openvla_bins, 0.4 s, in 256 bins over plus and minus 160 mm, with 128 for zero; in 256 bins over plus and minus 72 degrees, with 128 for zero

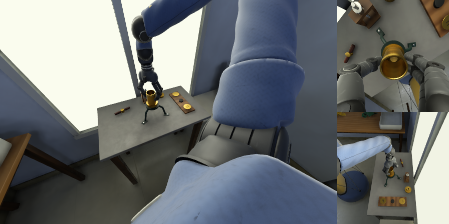R -112 -103 720, 0 71 71, 95 21 -21, 53, tips 0 -38 176, 15 38 178, -15 38 178. Base. Camera 608, 0 -70 -71

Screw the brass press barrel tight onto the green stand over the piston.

129 128 128 128 154 154 58 128 147 122 128 113 124 128 114 124 128 128 128
